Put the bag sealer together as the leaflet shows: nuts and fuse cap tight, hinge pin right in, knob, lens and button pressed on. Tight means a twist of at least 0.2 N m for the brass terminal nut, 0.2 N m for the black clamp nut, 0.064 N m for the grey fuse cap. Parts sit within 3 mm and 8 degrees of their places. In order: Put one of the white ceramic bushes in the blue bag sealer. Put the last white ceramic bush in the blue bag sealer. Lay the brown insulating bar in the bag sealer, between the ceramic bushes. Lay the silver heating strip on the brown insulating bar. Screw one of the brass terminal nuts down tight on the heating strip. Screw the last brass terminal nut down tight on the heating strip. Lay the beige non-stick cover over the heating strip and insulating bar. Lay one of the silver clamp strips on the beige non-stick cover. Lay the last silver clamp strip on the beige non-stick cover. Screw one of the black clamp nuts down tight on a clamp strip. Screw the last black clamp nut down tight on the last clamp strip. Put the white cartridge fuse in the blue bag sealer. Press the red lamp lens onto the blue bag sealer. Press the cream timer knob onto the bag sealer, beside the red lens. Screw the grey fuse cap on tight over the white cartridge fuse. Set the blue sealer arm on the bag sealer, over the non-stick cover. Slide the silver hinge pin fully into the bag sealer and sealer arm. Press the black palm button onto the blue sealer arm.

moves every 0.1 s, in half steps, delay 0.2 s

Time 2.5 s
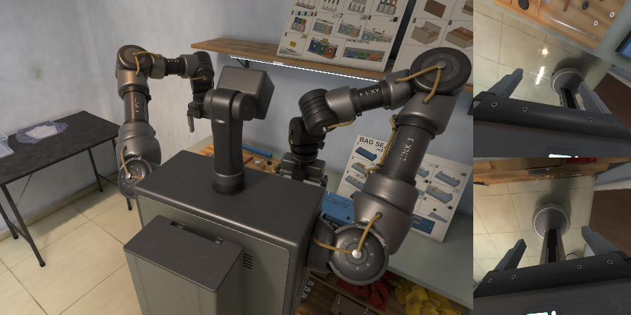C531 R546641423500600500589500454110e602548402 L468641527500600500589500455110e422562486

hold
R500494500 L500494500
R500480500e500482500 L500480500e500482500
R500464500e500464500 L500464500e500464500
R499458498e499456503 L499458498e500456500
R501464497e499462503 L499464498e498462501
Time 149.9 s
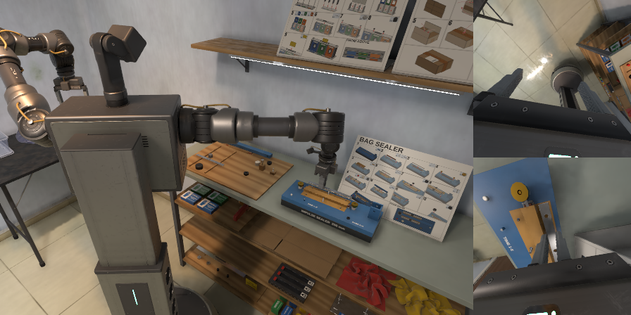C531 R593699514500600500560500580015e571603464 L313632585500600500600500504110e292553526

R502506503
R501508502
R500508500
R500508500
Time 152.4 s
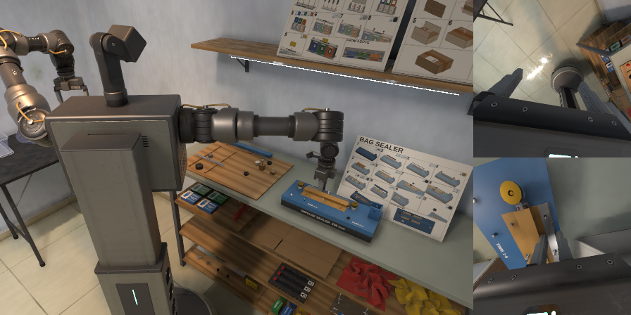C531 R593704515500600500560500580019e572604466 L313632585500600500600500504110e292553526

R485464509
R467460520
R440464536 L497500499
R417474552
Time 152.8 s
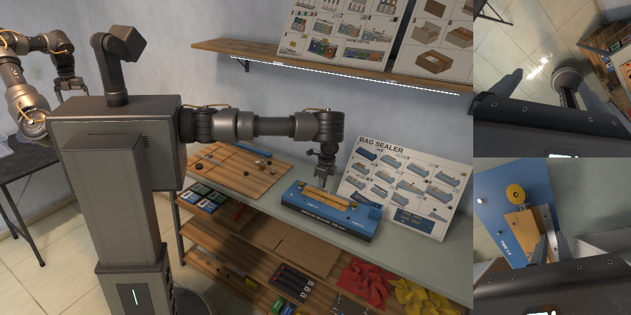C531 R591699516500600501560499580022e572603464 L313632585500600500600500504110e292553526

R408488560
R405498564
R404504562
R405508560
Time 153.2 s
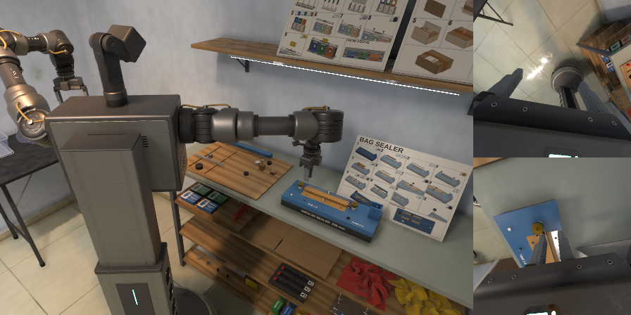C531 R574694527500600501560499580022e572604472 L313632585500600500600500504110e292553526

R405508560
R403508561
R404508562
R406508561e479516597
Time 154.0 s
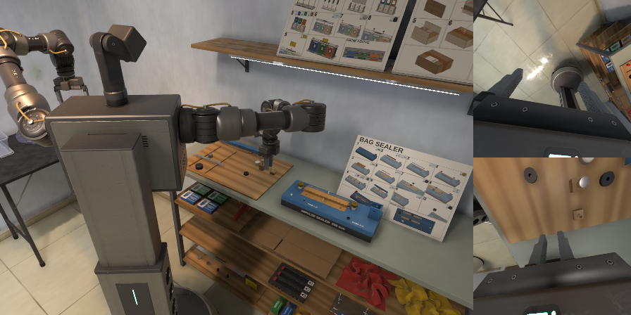C531 R530698555500600500560500580022e565612510 L313632585500600500600500504110e292553526

R405506560e438476607
R405508560e433486599
R406508561
R408510560
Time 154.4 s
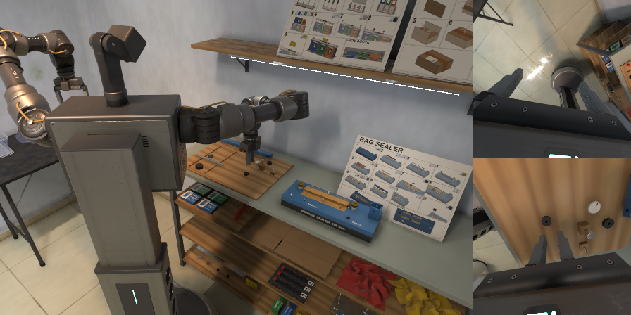C531 R512699567500600500560500580022e552608533 L313632585500600500600500504110e292553526

R405510560
R405510560e411498577
R405510560500500500500e405488571
R404510562e401494564
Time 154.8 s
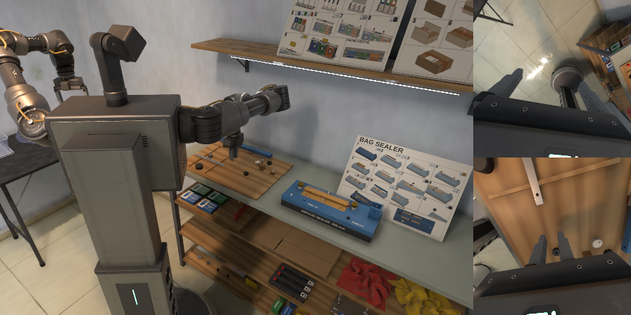C531 R492701580500600500560500580022e535609550 L313632585500600500600500504110e292553526

R405512560
R407512558
R421512550
R436510541
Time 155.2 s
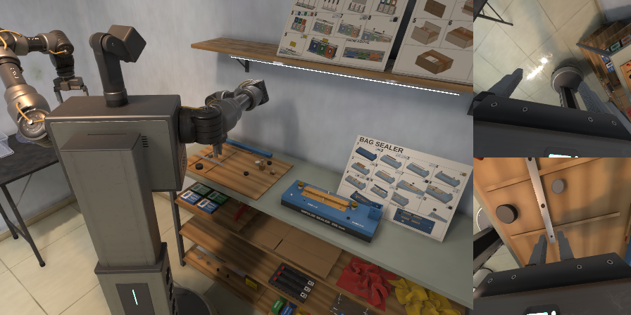C531 R471704593500600500560500580022e513610562 L313632585500600500600500504110e292553526

R456506529
R473504517
R488502507
hold
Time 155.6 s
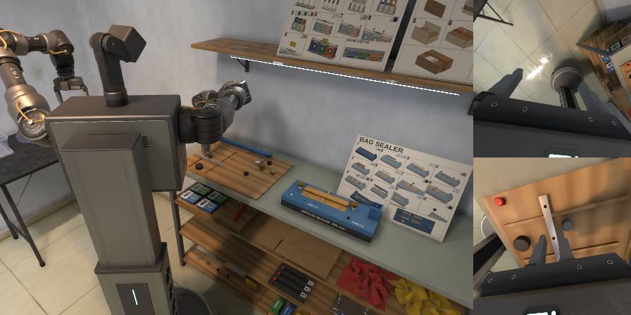C531 R459706601500600500560500580022e501612566 L313632585500600500600500504110e292553526

hold
hold
R500500500
hold
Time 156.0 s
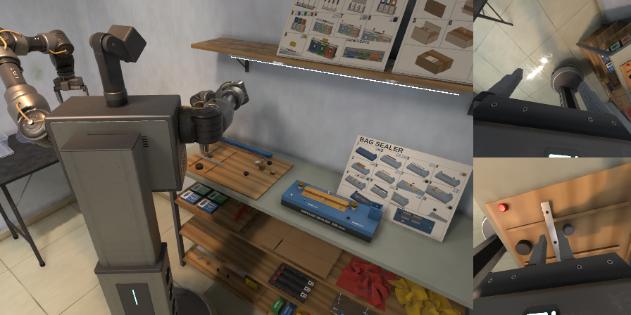C531 R458706602500600500560500580022e500612566 L313632585500600500600500504110e292553526

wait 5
R503500501
hold
hold
hold
R500508500
R500518500
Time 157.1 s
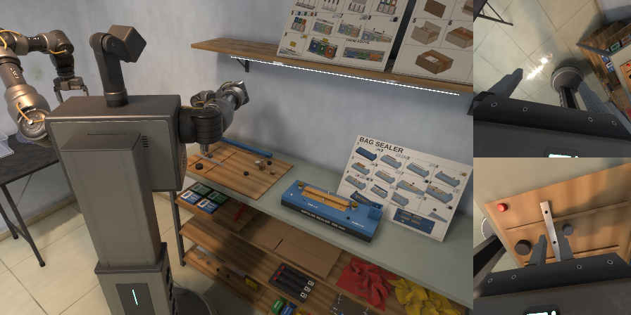C531 R458706602500600500560500580022e500612566 L313632585500600500600500504110e292553526

R502528499
R502534499
R499528498
R500518500
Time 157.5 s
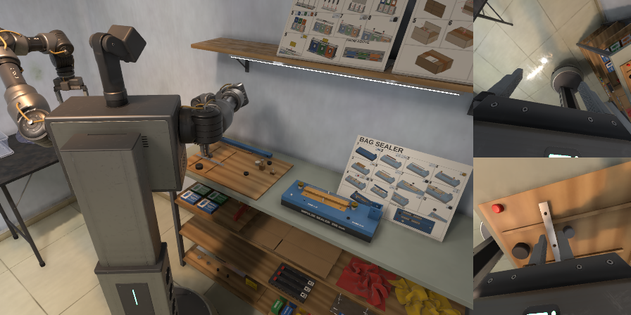C531 R459712602500600500560500580022e500616566 L313632585500600500600500504110e292553526

hold
hold
hold
R500500500498500501488
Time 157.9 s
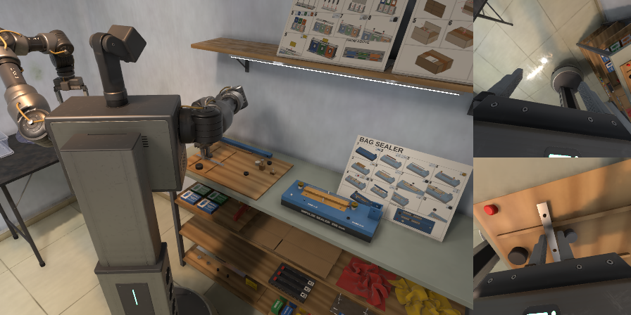C531 R459714602500600500560500580022e499617566 L313632585500600500600500504110e292553526

hold
R499500498500500500500
hold
hold
R500500500500500500495
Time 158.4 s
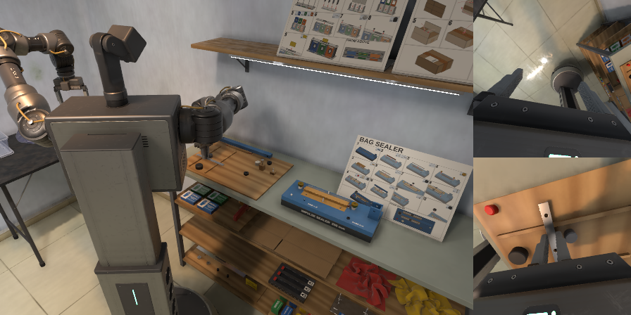C531 R459714602500600500560500580015e499617566 L313632585500600500600500504110e292553526

R500500500500500500504
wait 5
R502484499
R506470494
R530462477e545466489
R556464457
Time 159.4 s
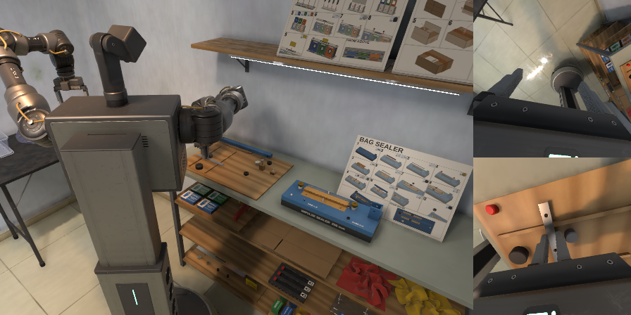C531 R459712602500600500560500580015e501615566 L313632585500600500600500504110e292553526

R574472441
R584480433
R588484433
R587486431
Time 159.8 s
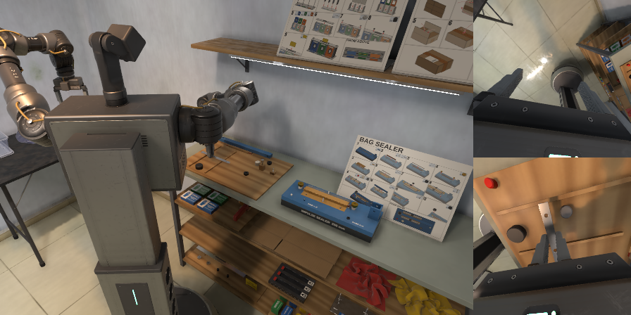C531 R471706592500600500560500580015e519610559 L313632585500600500600500504110e292553526

R585486432
R585484432e584484438
R585484432e579482434
R587484431
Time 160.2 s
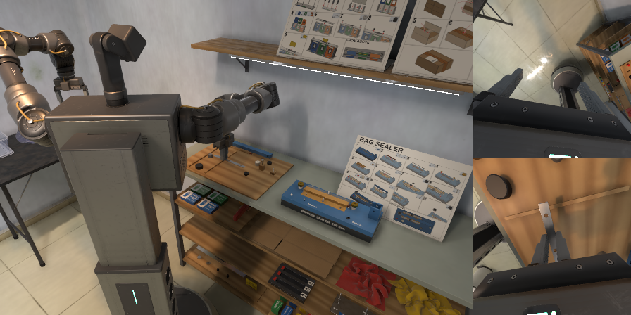C531 R490702577500600500560500580015e539608546 L313632585500600500600500504110e292553526

R585484432
R587486431
R585486432
R585486432
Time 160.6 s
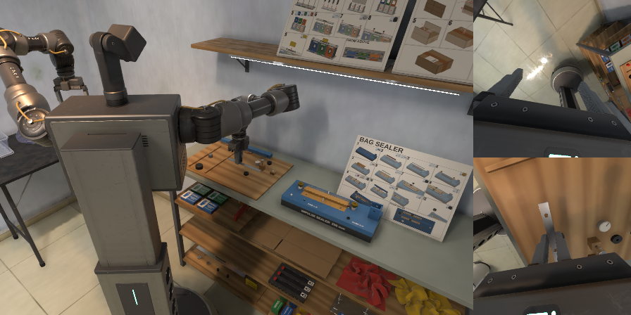C531 R508699562500600500560500580015e555606528 L313632585500600500600500504110e292553526

R584486431
R585484432
R585486432
R585490432
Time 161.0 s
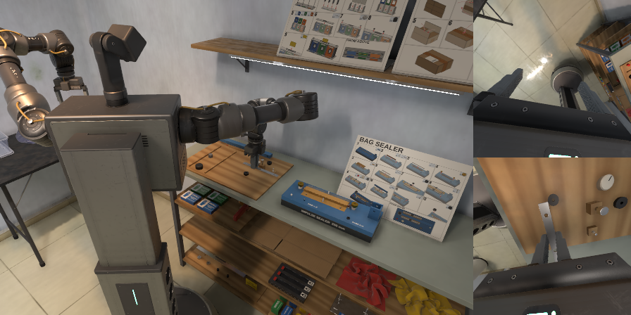C531 R527696548500600500560500580015e567606505 L313632585500600500600500504110e292553526

R585494432
R587498431
R587500431
R585500432
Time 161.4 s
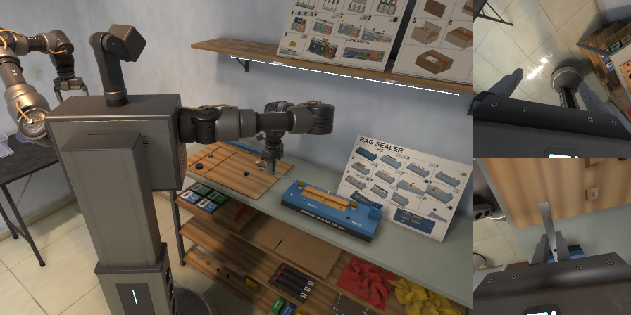C531 R545694533499600500560501580015e572608480 L313632585500600500600500504110e292553526

R587500431e496494409
R585500432e492476421
R585502432e490460433
R583504436e490462445
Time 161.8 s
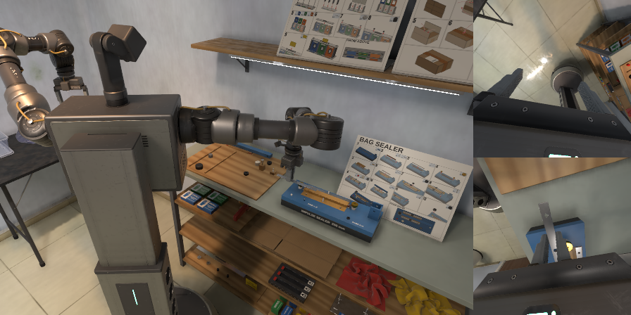C531 R564694518499600500560501580015e571606460 L313632584500600500600500504110e292553526

R572508445
R558512456
R538516470
R520514483
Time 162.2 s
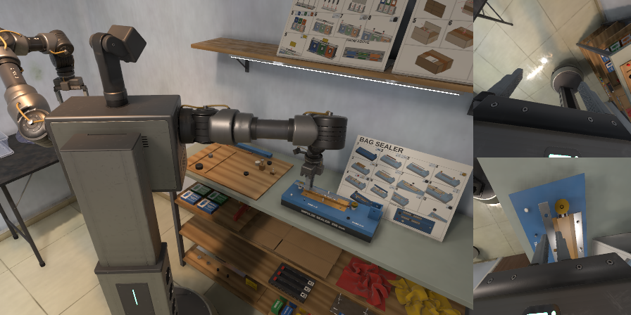C531 R580696506499600500560500580015e569601451 L313632584500600500600500504110e292553526

R508506493
hold
hold
hold
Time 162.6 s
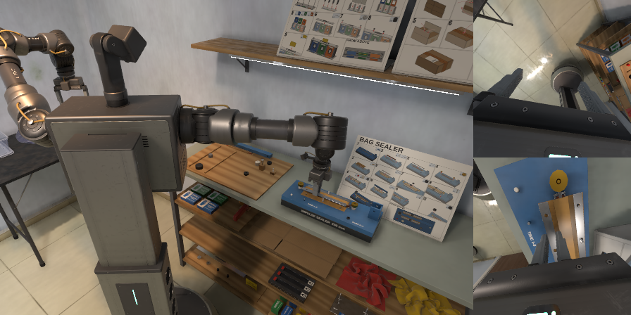C531 R584698502500600500560500580015e569601451 L313632585500600500600500504110e292553526

hold
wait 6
R498500501
hold
hold
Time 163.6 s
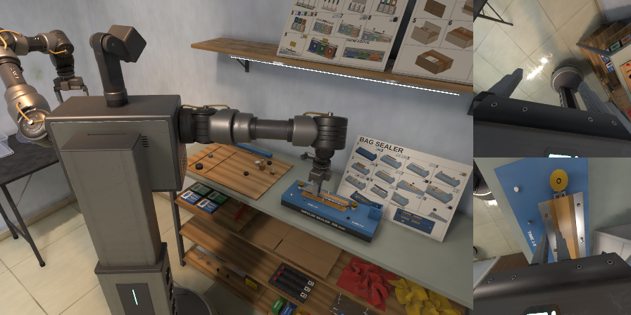C531 R584698502500600500560500580015e569601451 L313632585500600500600500504110e292553526

hold
R499504498500498500500
R499508498500496500500
R499506498502492499500
R498504497500486500500
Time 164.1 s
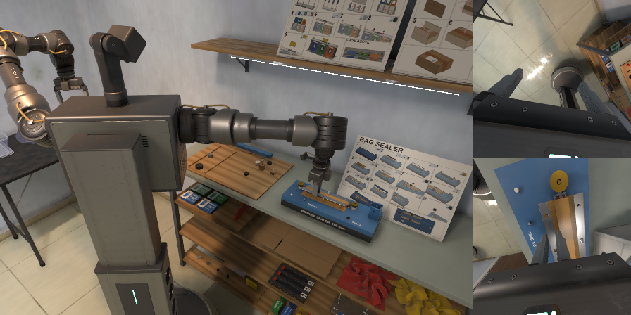C531 R584699502500600500559500581015e569601451 L313632585500600500600500504110e292553526

R499506494500490500500
R499508498
R500508500
R500508500
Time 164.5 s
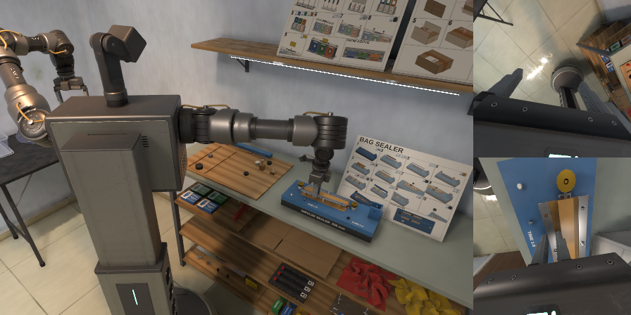C531 R584700501500600500553500585015e569601451 L313632585500600500600500504110e292553526

R500506500500504500500
R501504502500506500500
R501502502500508500500
R499502503500508500500
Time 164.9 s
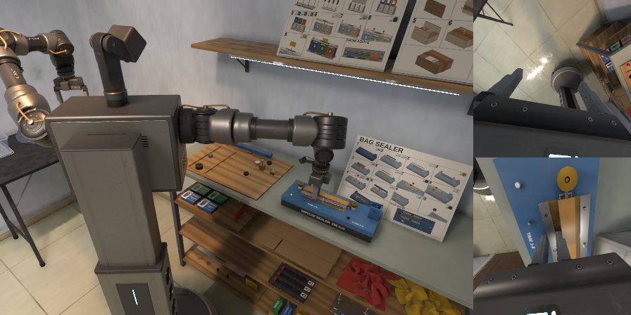C531 R584702502500600500555500584015e569601452 L313632585500600500600500504110e292553526

R499508503500506500500
R501512502
hold
R498504501
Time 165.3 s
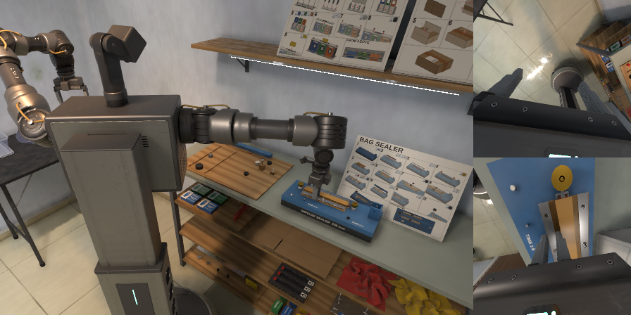C531 R584703502500600500559500581015e569602452 L313632584500600500600500504110e292553526

hold
hold
R497500499500500500510
R496502498500500500504
hold
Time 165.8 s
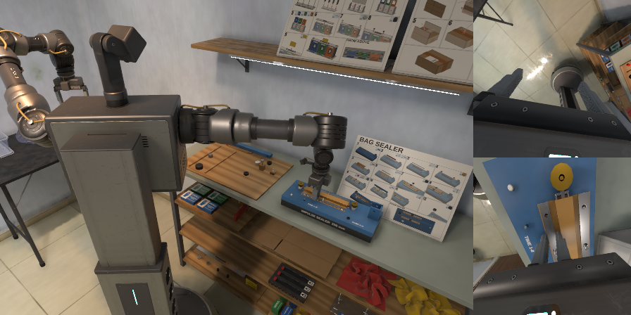C531 R584704502500600500559500581015e570602453 L313632584500600500600500504110e292553526

hold
hold
hold
hold
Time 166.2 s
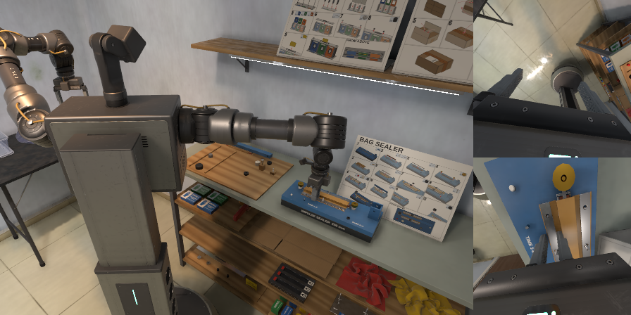C531 R584704502500600500559500581019e569602452 L313632584500600500600500504110e292553526

hold
hold
R500488500
R498476501500500500519
